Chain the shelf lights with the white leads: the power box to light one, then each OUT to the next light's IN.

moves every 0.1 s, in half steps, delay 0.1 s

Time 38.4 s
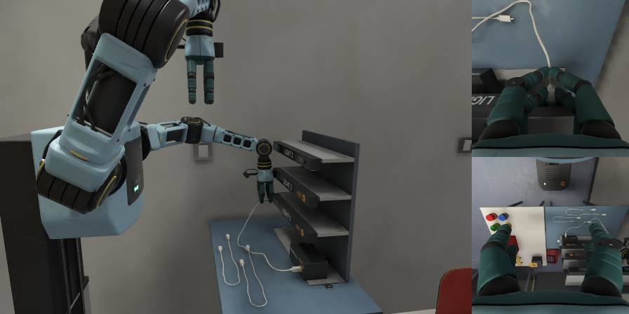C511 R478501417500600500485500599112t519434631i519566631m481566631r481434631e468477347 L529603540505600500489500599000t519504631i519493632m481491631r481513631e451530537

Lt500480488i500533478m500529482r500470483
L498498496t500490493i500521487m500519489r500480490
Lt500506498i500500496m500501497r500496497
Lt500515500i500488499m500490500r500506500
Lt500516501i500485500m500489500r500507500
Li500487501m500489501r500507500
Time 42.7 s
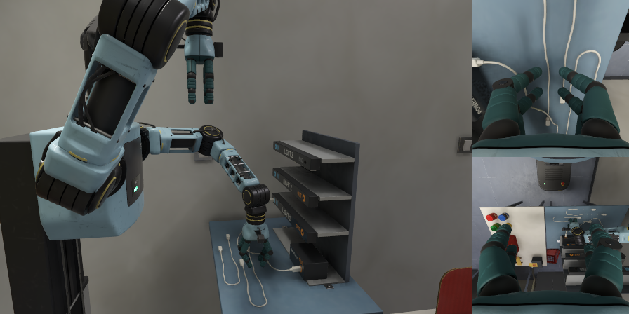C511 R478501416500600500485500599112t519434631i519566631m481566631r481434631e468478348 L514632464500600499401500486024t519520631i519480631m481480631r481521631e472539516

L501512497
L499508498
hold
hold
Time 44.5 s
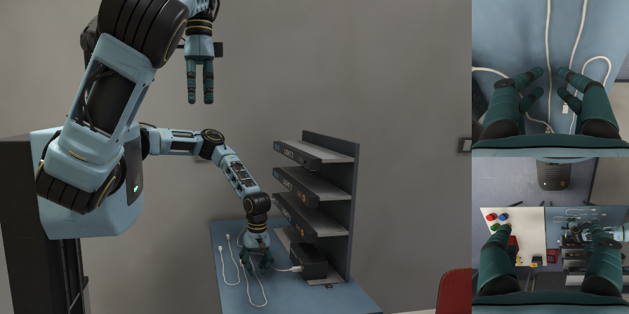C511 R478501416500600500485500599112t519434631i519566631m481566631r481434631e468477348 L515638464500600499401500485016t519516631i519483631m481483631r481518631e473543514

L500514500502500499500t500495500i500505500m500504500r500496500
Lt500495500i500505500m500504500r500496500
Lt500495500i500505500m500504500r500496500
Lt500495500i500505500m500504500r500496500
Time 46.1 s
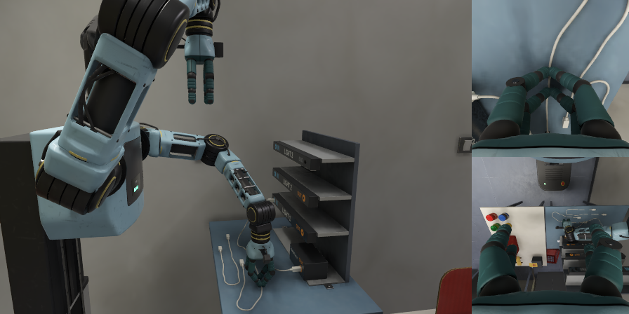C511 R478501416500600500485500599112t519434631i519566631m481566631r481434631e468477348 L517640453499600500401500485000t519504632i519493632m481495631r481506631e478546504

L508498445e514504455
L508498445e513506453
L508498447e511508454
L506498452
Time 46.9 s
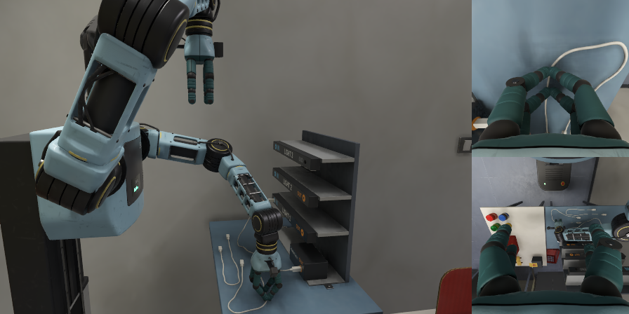C511 R478501416500600500485500599112t519434631i519566631m481566631r481434631e468477348 L520640438500600500401500485000t519504632i519493632m481495631r481506631e481548492

L501498491
hold
L498500496
hold
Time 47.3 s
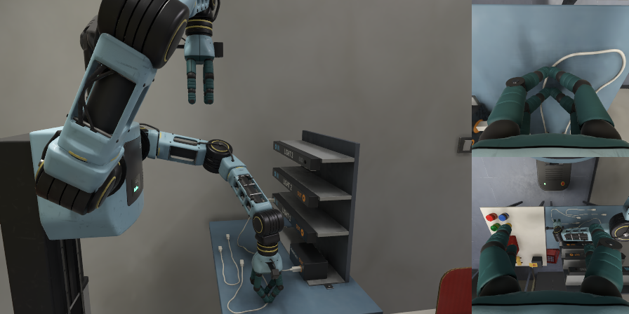C511 R478501416500600500485500599112t519434631i519566631m481566631r481434631e468477348 L520640436500600500401500485000t519504632i519493632m481495631r481506631e481548490

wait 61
L498498501t500488494
L498496501t500494496i500512493m500509495r500491495
Lt500507499i500498497m500495499r500504499
L497494499t500515499i500488499m500486500r500513500
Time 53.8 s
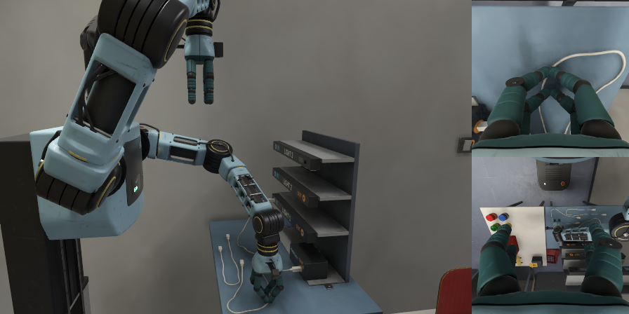C511 R478501416500600500485500599112t519434631i519566631m481566631r481434631e468477348 L520640436500600500401500485000t519504632i519493632m481494631r481506631e481548490

L497490499t500515500i500487500m500486501r500514501
L496486502m500489501r500511501
L495478504
L495470509
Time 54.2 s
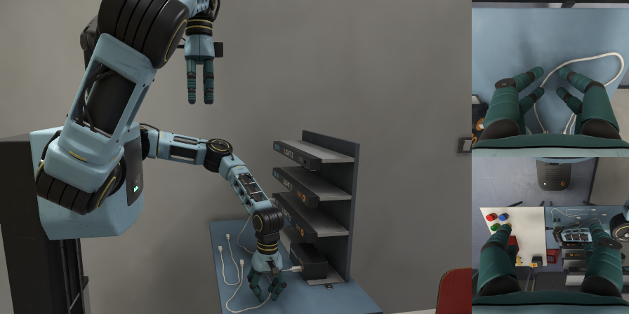C511 R478501416500600500485500599112t519434631i519566631m481566631r481434631e468477348 L520638436500600500401500485023t519520631i519481631m481481631r481519631e481547491

L493464516
L492462527500498500500
L490472543500496500500
L489486563498494501500e486480555
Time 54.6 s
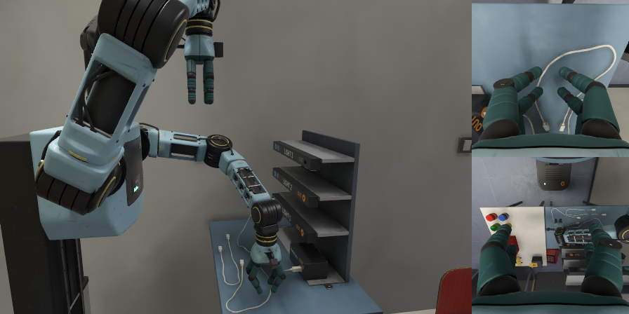C511 R478501416500600500485500599112t519434631i519566631m481566631r481434631e468477347 L519633439500600500401500484024t519520631i519480631m481480631r481520631e480543496

L486500586498492501500e480484567
L484510604498492501500
L482512613498490501500
L483514615498490501500
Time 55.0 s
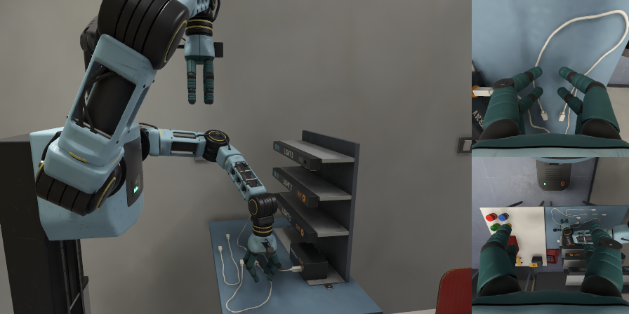C511 R478501416500600500485500599112t519434631i519566631m481566631r481434631e468478348 L517633455500600499402500480024t519520631i519480631m481480631r481520631e476541509

L488512607500490500500
L494510591500492500500
L499506572500494500500e476494536
L502504551500494500500
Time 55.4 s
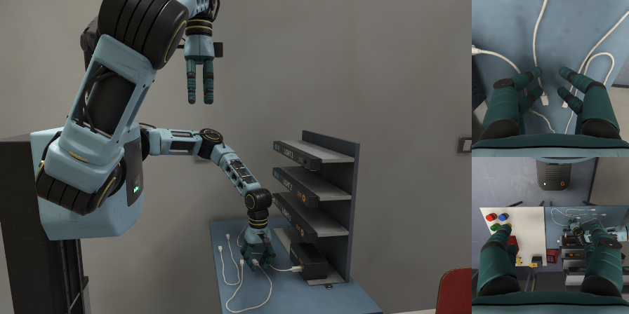C511 R478501417500600500485500599112t519434631i519566631m481566631r481434631e468478348 L516635470500600498403500475024t519520631i519480631m481480631r481520631e470541519

L502502536
L504500524
L502500516
L500500511
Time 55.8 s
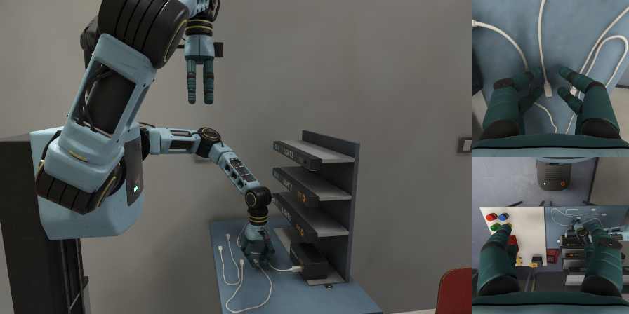C511 R478501416500600500485500599112t519434631i519566631m481566631r481434631e468478348 L517636475500600498404500473024t519520631i519480631m481480631r481520631e468540521

hold
hold
hold
hold
L500500500502494499500
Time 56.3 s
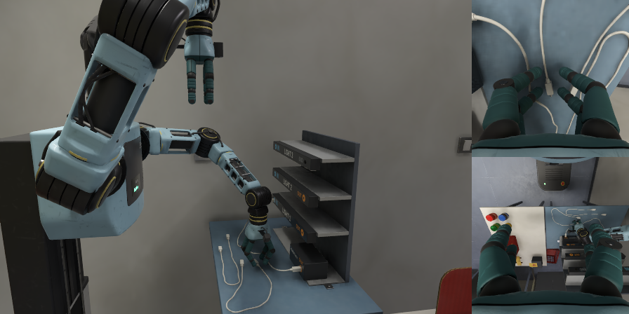C511 R478501416500600500485500599112t519434631i519566631m481566631r481434631e468478348 L517636476500600498404500473024t519520631i519480631m481480631r481520631e468541521

L501500502502488499500
L504502505500480500500
L505504507500476500500
L505508507500476500500
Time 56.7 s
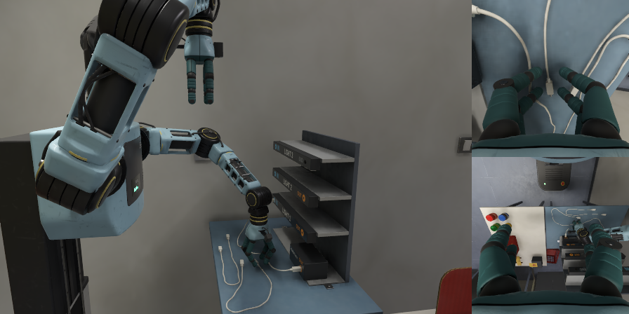C511 R478501416500600500485500599112t519434631i519566631m481566631r481434631e468478348 L517636477500600498406500467024t519520631i519480631m481480631r481520631e468541521

L504512505500480500500t500495500i500506500m500506500r500494500
L502520504
L501526502t500495500i500506500
L498522501t500495500i500506500m500506500r500494500
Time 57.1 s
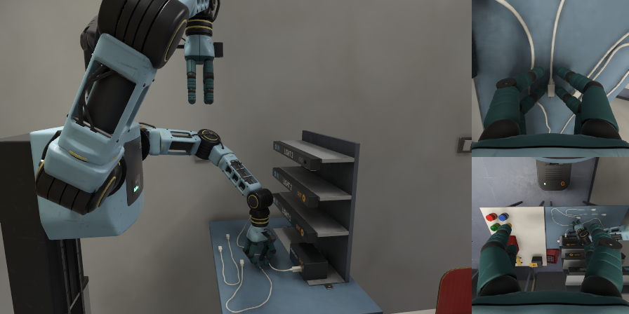C511 R478501416500600500485500599112t519434631i519566631m481566631r481434631e468478348 L518639478500600498410500457014t519516631i519485631m481485631r481515631e468543521

Lt500495500i500506500m500506500r500494500
Lt500495500i500506500m500506500r500494500
Lt500495500i500506500m500500499r500500499
Lt500495500i500506500m500500499r500500499
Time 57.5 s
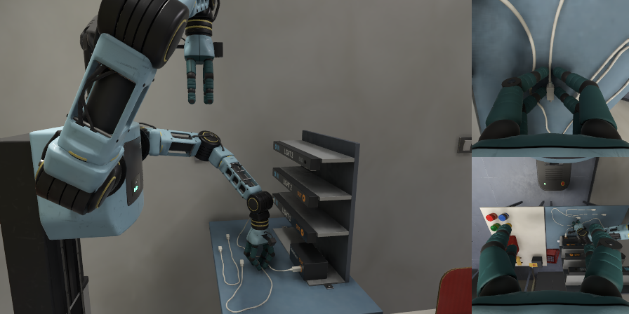C511 R477501416500600500485500599112t519434631i519566631m481566631r481434631e468477348 L518641478501600498410500457004t519511631i519491632m481487632r481513632e469544520

Lt500495500i500506500
Lt500494500i500506500
Lt500493499i500507499
Lt500494499i500505499
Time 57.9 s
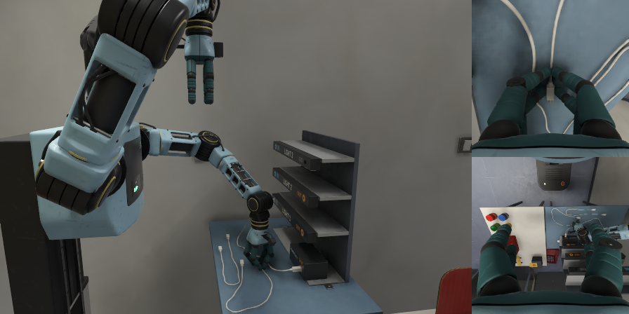C511 R478501416500600500485500599112t519434631i519566631m481566631r481434631e468478348 L518641478501600498410500457000t519507633i519494633m481486631r481514631e469544520

Lt500489495i500516492m500514495r500486495
Lt500481489i500528483m500525487r500474487
Lt500476485i500535475m500532481r500467481
hold
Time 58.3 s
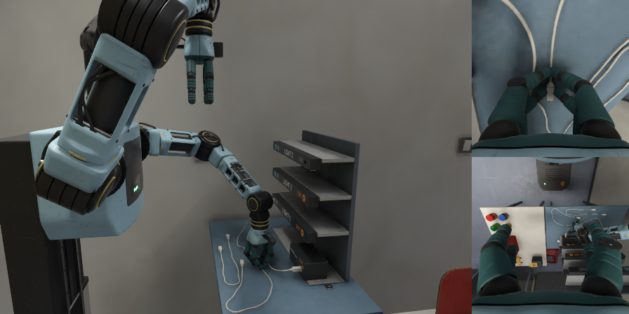C511 R478501416500600500485500599112t519434631i519566631m481566631r481434631e468478348 L518641478501600498410500457000t519505632i519494633m481488631r481511631e469544520

Lr500469481
L495494498i500534476
L492482497503504501500
L490466496503512501500
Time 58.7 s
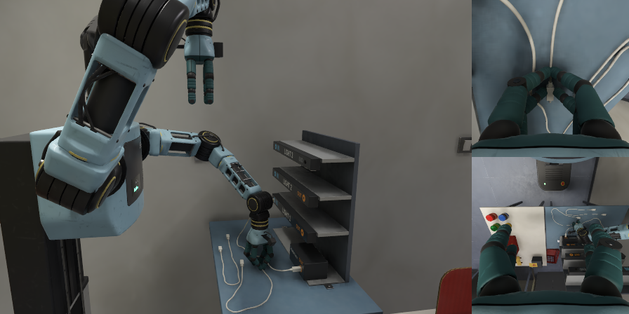C511 R478501416500600500485500599112t519434631i519566631m481566631r481434631e468478348 L518640478501600498410500457000t519505632i519495632m481488631r481511631e468543520

L486454493503518501500
L485452489503526501500e497470508
L483458485503530501500e501472502
L484466483503536501500
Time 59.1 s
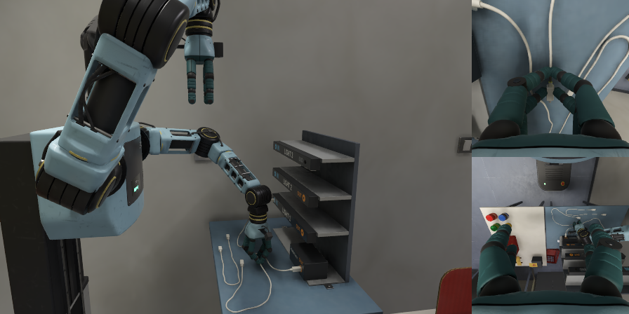C511 R478501416500600500485500599112t519434631i519566631m481566631r481434631e468477347 L516633477500600500405500469000t519505632i519495632m481488631r481511631e468539522

L483470479503542501500
L484470476503546501500
L484470476503548501500
L485470478500548500500
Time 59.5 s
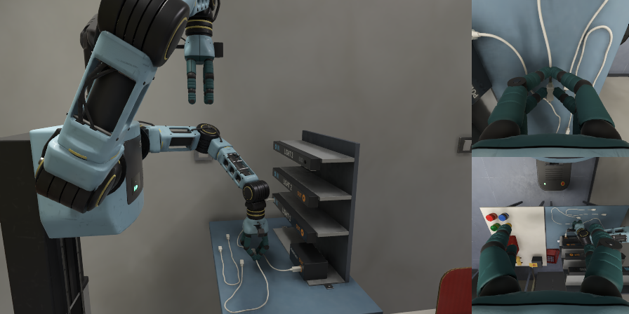C511 R478501416500600500485500599112t519434631i519566631m481566631r481434631e468477347 L514629474500600501401500489000t519505632i519495632m481488631r481511631e468537522

L487470479500548500500
L493470479500548500500
L500472478503548501500
L504470479502548499500e511482485
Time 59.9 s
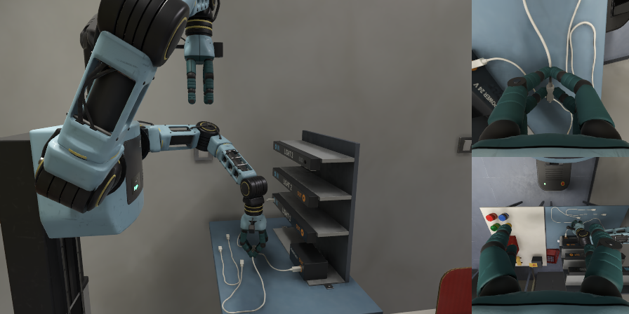C511 R478501416500600500485500599112t519434631i519566631m481566631r481434631e468477347 L512624470500600502402500520000t519505632i519495632m481488631r481511631e468534522

L509470479502548499500
L513470479502548499500
L513470479502548499500
L514470481502548499500
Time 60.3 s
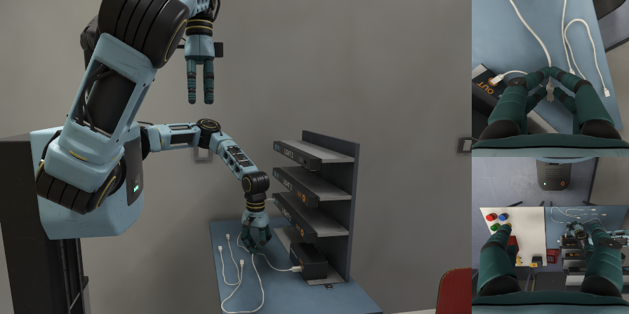C511 R478501416500600500485500599112t519434631i519566631m481566631r481434631e468477347 L514619467501600502411500545000t519505632i519495632m481488631r481511631e470532519

L514470481500548500500
L517470482500550500500
L517470482502550499500
L517468482502548499500
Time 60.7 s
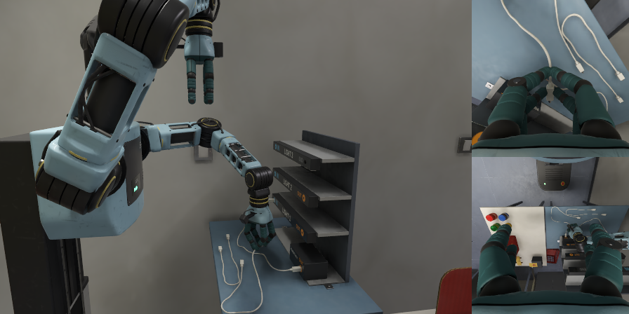C511 R478501416500600500485500599112t519434631i519566631m481566631r481434631e468477348 L517614464502600502427500568000t519505632i519495632m481488631r481511631e471530518

L517470482501548497500e510486483
L517470482501548497500
L517470482501548497500
L515470485500548500500
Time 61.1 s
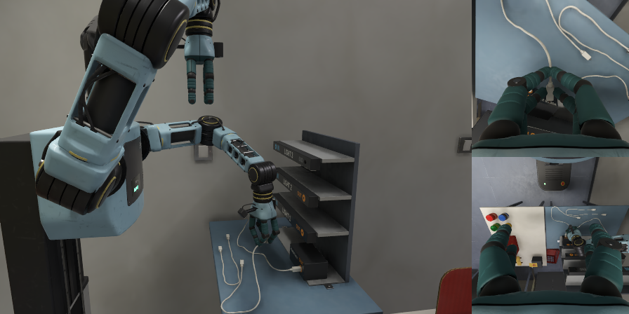C511 R478501416500600500485500599112t519434631i519566631m481566631r481434631e468478348 L520610461504600502448500585000t519505632i519495632m481488631r481511631e472528515

L518470486500548500500
L519472488499544498500
L522476491501538497500
L533482495501530497500
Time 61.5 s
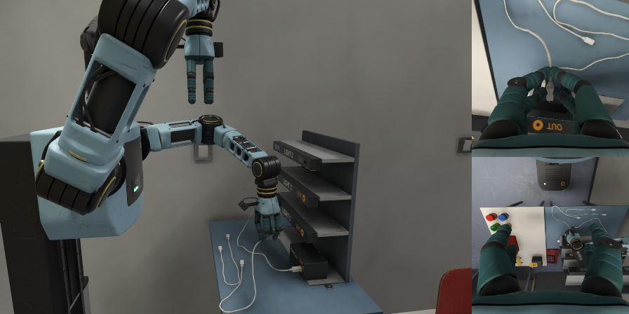C511 R478501416500600500485500599112t519434631i519566631m481566631r481434631e468478348 L524605460505600501471500596000t519505632i519495632m481488631r481511631e473527514

L546488501502524499500
L552494505500518500500
L551496507499512498500e515508474
L542498507499508498500e512506478
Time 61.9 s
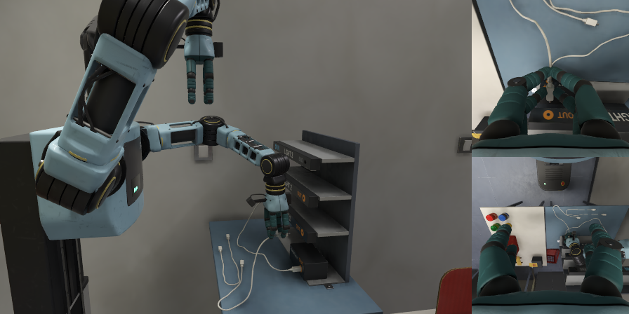C511 R478501416500600500485500599112t519434631i519566631m481566631r481434631e468478348 L532604460504600501482500598000t519505632i519495632m481488631r481511631e475529510

L530498505e509500481
L519498503e507504486
L512498502
L507498501
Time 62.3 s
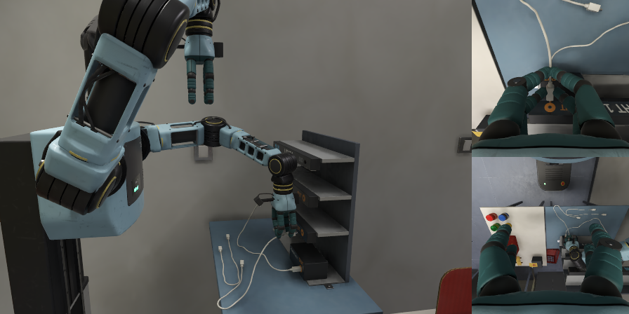C511 R478501416500600500485500599112t519434631i519566631m481566631r481434631e468478348 L536604461505600501484500599000t519505632i519495632m481488631r481511631e476529508

L503498501500502500500
hold
hold
hold
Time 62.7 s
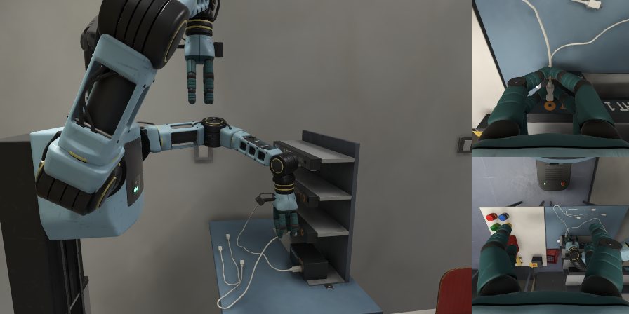C511 R478501416500600500485500599112t519434631i519566631m481566631r481434631e468478348 L537604461505600501485500599000t519505632i519495632m481488631r481511631e477529508

hold
L504500500
L511502500
L515500500
L515498500
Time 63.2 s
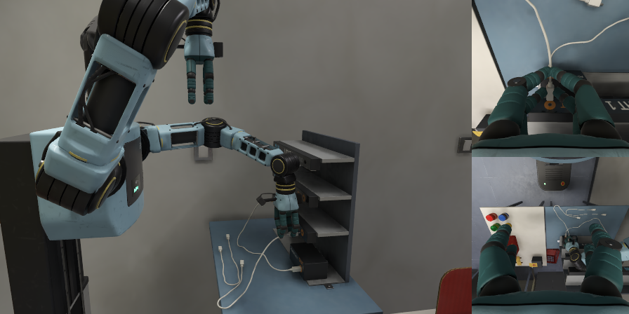C511 R478501416500600500485500599112t519434631i519566631m481566631r481434631e468478348 L538604461505600501485500599000t519505632i519495632m481488631r481511631e477530507

L513496501
L510494503
L512494502
L513496501
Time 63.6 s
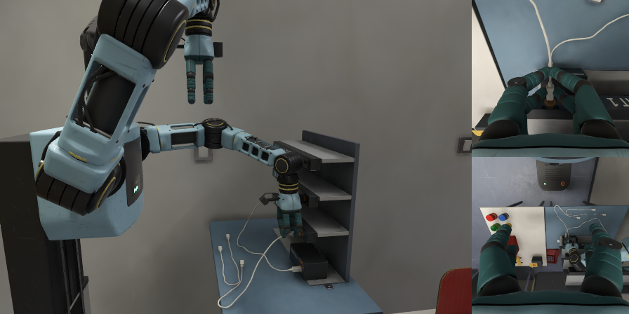C511 R477501416500600500485500599112t519434631i519566631m481566631r481434631e468478348 L540604461505600501485500599000t519505632i519495632m481489631r481511631e478530505

L516498502
L518498501
L520498502
L523498503
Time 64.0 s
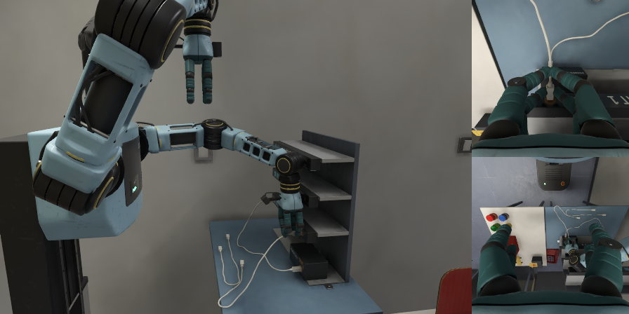C511 R477501416500600500485500599112t519434631i519566631m481566631r481434631e468478348 L541603462504600501485500599000t519505632i519495632m481489631r481511631e478531504

L520500502
hold
L507500501
L500500500
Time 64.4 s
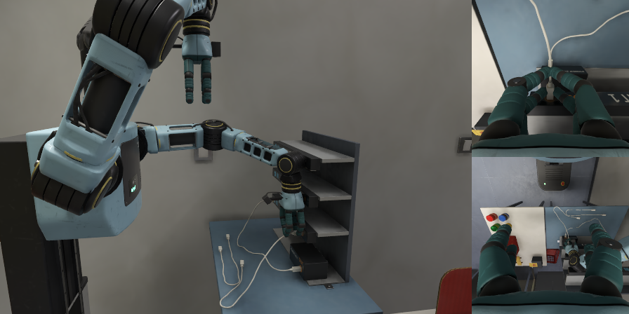C511 R476501416500600500485500599112t519434631i519566631m481566631r481434631e468478348 L542603462504600501485500599000t519505632i519495632m481489631r481511631e479531503

L496500500
L495500498
hold
hold
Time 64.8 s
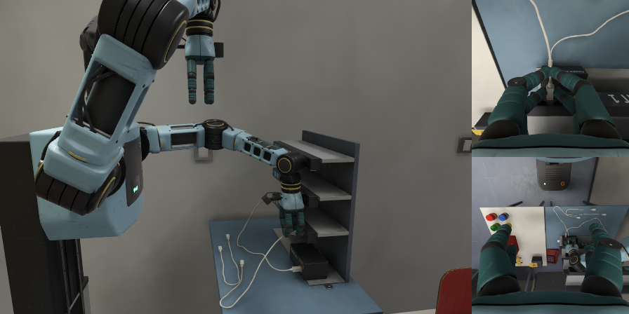C511 R478501416500600500485500599112t519434631i519566631m481566631r481434631e468478348 L542603462505600501484500599000t519505632i519495632m481489631r481511631e478531505

hold
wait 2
Lt500481488i500530480m500528484r500472484
L499498498t500494495i500513491m500514493r500486493
Lt500509499i500493498m500498499r500502499
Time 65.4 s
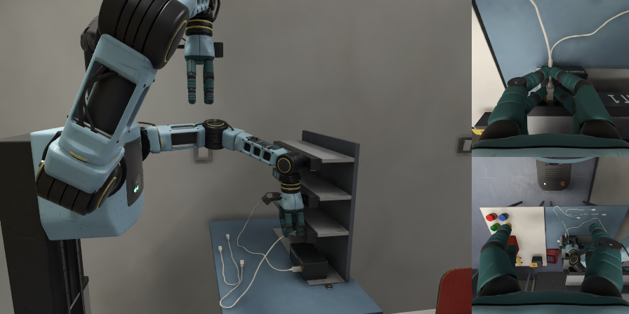C511 R478501416500600500485500599112t519434631i519566631m481566631r481434631e468478348 L542603462505600501484500599000t519505631i519495632m481488631r481512631e478531505

Lt500515500i500485499m500492500r500508500
Lt500515500i500483500m500490500r500509500
Lt500509500i500487500r500508500
Lt500503500i500495500m500496500r500504500
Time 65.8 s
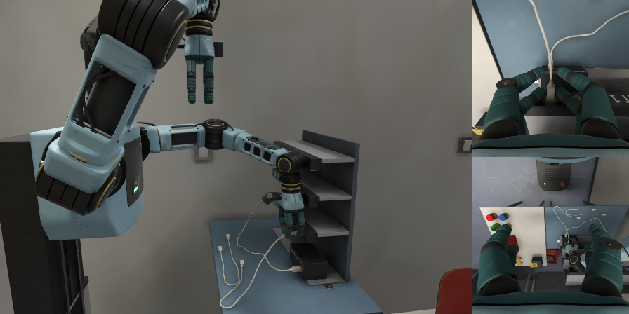C511 R478501416500600500485500599112t519434631i519566631m481566631r481434631e468478348 L542603461505600501485500599024t519520631i519481631m481480631r481520631e478531505

Lm500500501r500501500
L491496499t500499500i500503500m500503500r500497500
L477490497t500492498i500513496m500513496r500486496
L458482493501498497500t500497499i500504499m500505498r500495499e487478525
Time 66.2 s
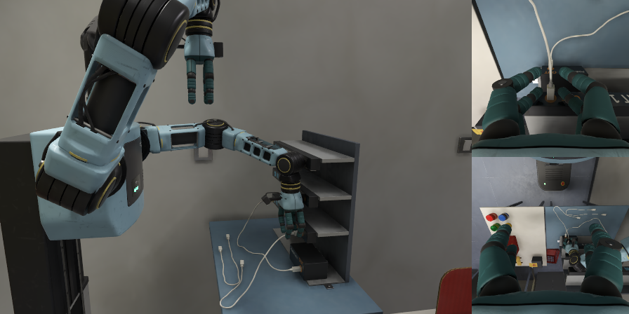C511 R478501416500600500485500599112t519434631i519566631m481566631r481434631e468478348 L541603461505600501485500599024t519520631i519481631m481481631r481520631e478531505

L440474490500498496500t500490497i500515495m500515495r500485495e480470536
L426470489500498496500t500499500i500501500m500501500r500498500e476464540
L420472490501496497500t500493498i500511496m500510496r500489496
L426480494502490499500t500505502i500492503m500492503r500508503
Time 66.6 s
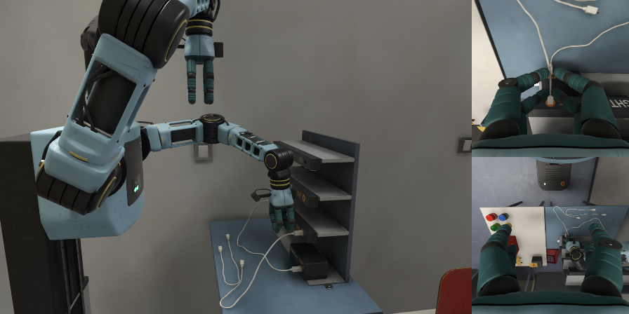C511 R478501416500600500485500599112t519434631i519566631m481566631r481434631e468478347 L531599460508600501483500599005t519513629i519491628m481491628r481509628e474525512

L440490497500484500500
L453504502499476503500m500491504
L464516506499468503500i500495502
L470526510499462503500
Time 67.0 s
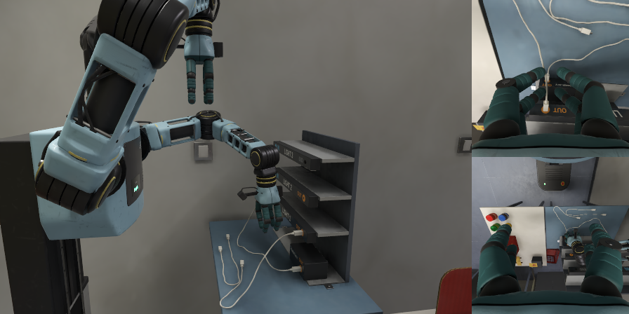C511 R478501416500600500485500599112t519434631i519566631m481566631r481434631e468478348 L522599460508600502472500596017t519517631i519484631m481484631r481516631e471523516

L470532512499456503500
L471536514500452504500
L471536514500450504500e494508511
L472536516497450503500e494510511
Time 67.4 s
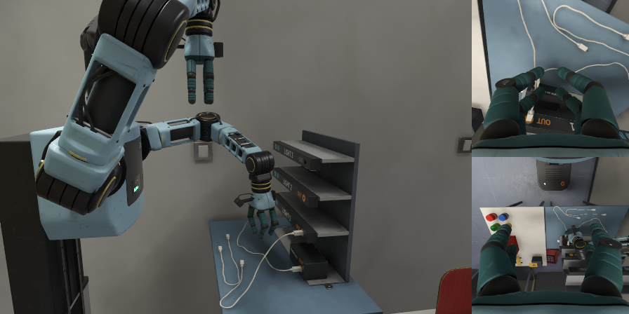C511 R478501416500600500485500599112t519434631i519566631m481566631r481434631e468478348 L519603462506600503452500587018t519517631i519483631m481484631r481517631e471525517

L470536517497450503500e494512511
L472536516497450503500e491510515
L472536516499450503500e494516511
L472536516499450503500e491514515
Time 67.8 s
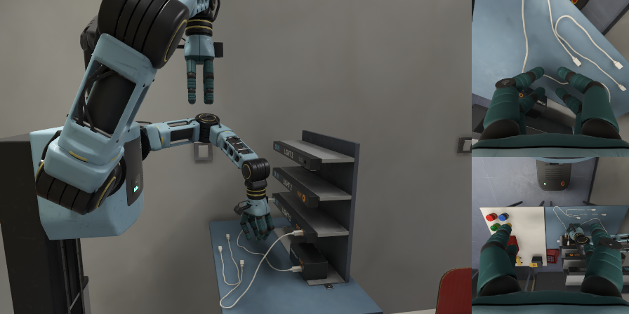C511 R478501416500600500485500599112t519434631i519566631m481566631r481434631e468478348 L514610464503600503429500570018t519517631i519483631m481484631r481517631e469526519

L473536518498452501500e491518515
L473536518496452502500e489514515
L473536518496450502500
L473534520496450502500
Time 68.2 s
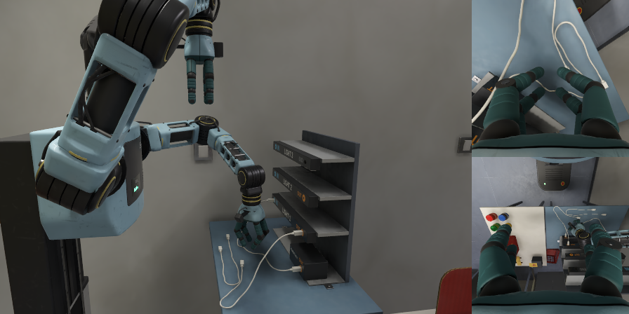C511 R478501416500600500485500599112t519434631i519566631m481566631r481434631e468478348 L510616468501600502411500545018t519517631i519483631m481484631r481517631e467529522

L473534520496450502500
L473536520496450502500
L473536520496450502500
L473534520498452501500
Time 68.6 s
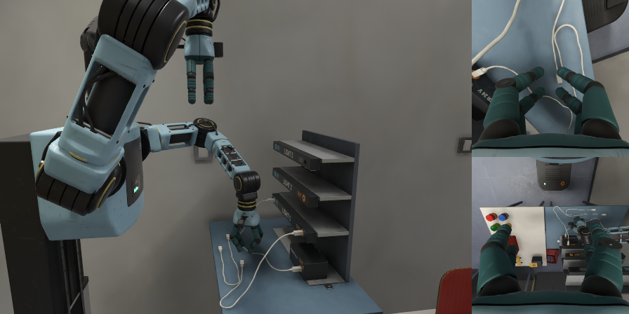C511 R478501416500600500485500599112t519434631i519566631m481566631r481434631e468478348 L506622471500600500402500522018t519517631i519483631m481484631r481517631e465532525

L477532518498456501500
L481532517498462501500
L488532513497470499500
L497536510497478499500
